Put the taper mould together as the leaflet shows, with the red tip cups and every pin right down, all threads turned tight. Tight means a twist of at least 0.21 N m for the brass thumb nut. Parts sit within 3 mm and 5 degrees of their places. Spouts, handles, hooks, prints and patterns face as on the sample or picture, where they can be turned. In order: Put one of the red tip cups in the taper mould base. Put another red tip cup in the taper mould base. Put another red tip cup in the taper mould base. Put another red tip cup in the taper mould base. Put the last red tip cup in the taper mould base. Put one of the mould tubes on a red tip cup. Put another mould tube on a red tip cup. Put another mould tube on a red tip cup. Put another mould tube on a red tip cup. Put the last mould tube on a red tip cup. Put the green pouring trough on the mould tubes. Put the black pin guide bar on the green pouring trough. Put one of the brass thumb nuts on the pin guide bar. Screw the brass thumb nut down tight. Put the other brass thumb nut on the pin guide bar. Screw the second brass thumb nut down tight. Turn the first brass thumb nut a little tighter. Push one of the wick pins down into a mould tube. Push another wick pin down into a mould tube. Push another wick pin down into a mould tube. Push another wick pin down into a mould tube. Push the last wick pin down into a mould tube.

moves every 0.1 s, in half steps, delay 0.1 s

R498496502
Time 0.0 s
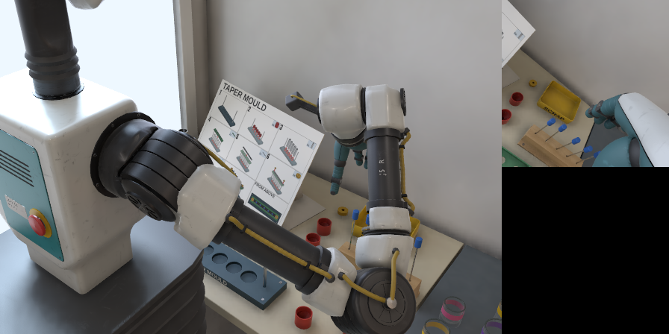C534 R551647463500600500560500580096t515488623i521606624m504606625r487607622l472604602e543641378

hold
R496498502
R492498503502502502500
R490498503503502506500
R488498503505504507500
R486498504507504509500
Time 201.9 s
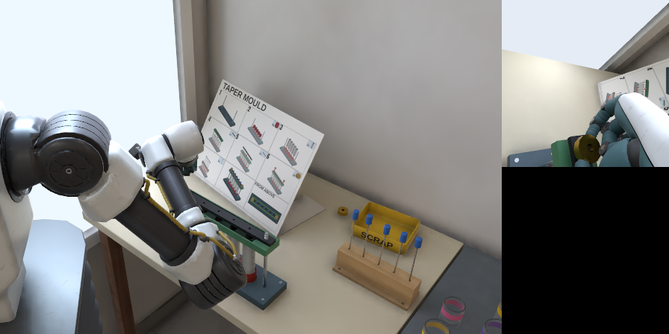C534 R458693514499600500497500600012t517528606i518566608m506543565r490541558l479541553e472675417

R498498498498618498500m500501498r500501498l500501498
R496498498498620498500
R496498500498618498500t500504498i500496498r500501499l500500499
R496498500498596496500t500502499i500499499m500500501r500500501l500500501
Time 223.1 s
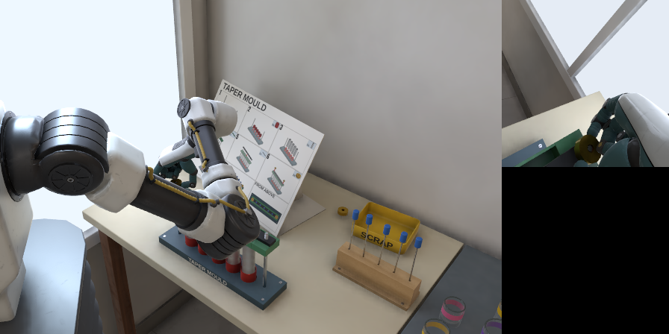C534 R458693514500600500403500522014t517527606i517567607m507543574r490540565l479539559e493657433

R500498496500608500500t501506498i501495499m500500497r500500497
R498498498502608500500m500500497r500500497l501501498
R498498498502610500500m500500497l500500498
R498498498502612500500m500500497r500500497l500500498
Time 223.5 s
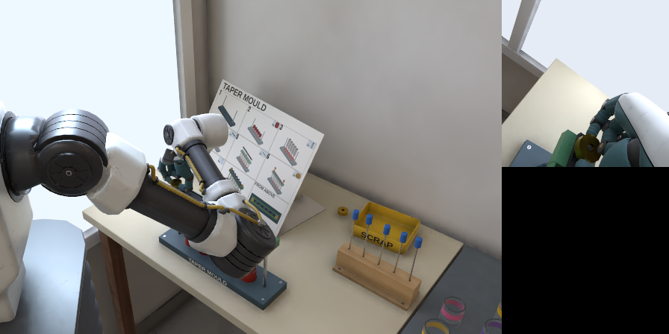C534 R458694514500600499438501579012t517528606i518566607m507544569r490540561l479540555e495659420

R498498498502614500500t501506498i500495498m500500497r500501497l500500498
R498498498502614498500m500500497l500501498
R498498498500616498500
R498498498498614498500m500500497r500501498l500501498
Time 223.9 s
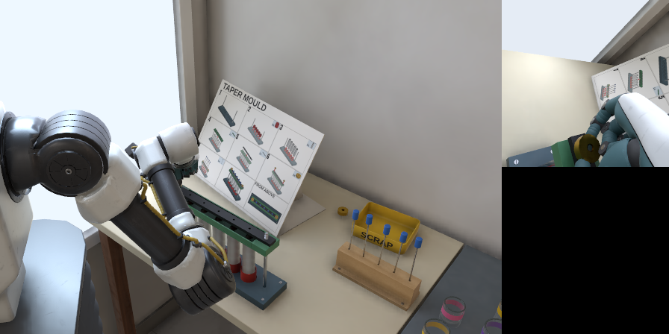C534 R458694513499600500507500600012t517528606i517566607m507544566r490541558l478540553e466677417

R498498498498614498500
R498498498498610496500t501504499i501496499m500501499
R498496498500590496500t500501500i500499500m500500501r500500501l500500501
R498496498500562496500t500499500i500501500m500500502
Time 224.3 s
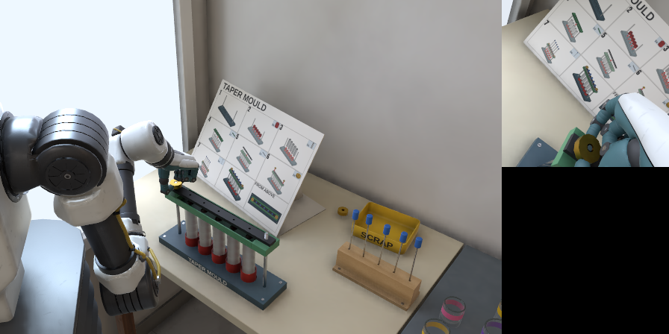C534 R458694513499600500571500570012t517528606i518566607m507544563r490541557l478541551e440681425

R498498498500534498500t500497500i500503500
Ri500502500
hold
hold
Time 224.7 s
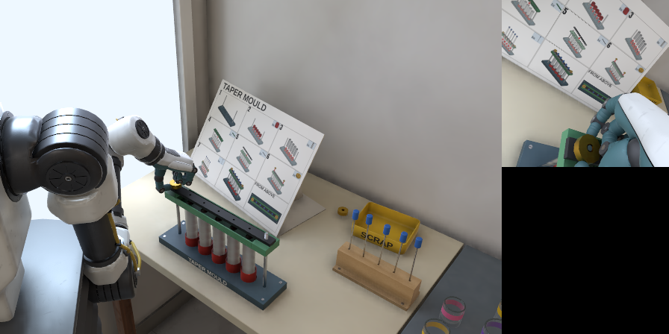C534 R458694513500600500584500554016t517525606i517569607m507544565r490541558l478541553e436681428

R498496500500484500500m500499504r500499503l500500502
R498496500500464500500m500500506r500499504l500500503
R500496500498434500500m500500506l501498505
R500498500498408500500m500500505r500500502
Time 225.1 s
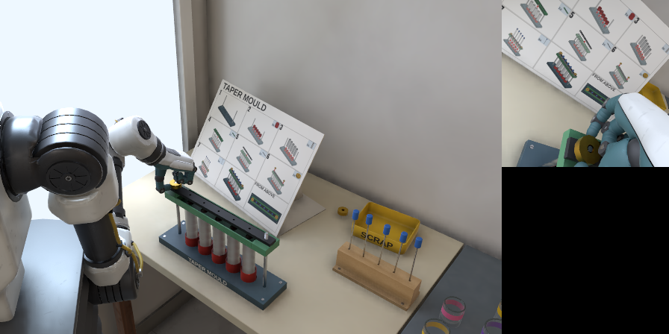C534 R458694513500600500576500565016t517525606i517569607m507543570r490540561l478541555e441681425

R500496500500394502500r500500502l500500502
R498496500502388502500r500500502l500500502
R498496500500388502500r500500502
R496496500500388502500r500500502
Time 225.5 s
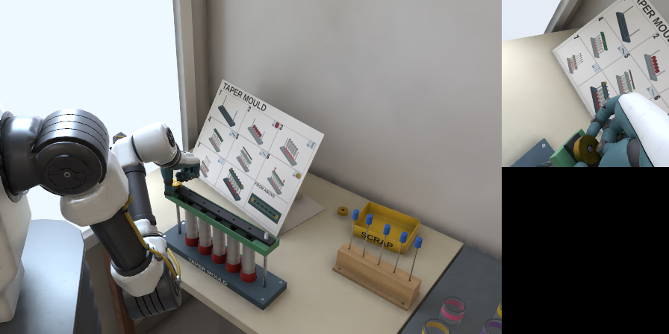C534 R459694514501600500517500599016t517524607i517569607m507543574r490540564l478540559e470676417

R494496501500388502500r500500502
R494496501500390502500
R496498500498394502500
R496496502498394502500i499500500
